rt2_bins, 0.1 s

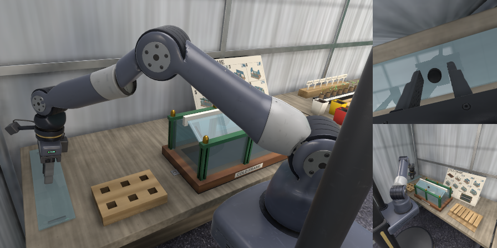R 517 482 25, 0 20 -98, 100 0 0, 40. Base. Camera -160 467 504, 74 -49 -46, -52 -85 6

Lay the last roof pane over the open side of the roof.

0 128 128 128 128 128 128 255 128 128 128
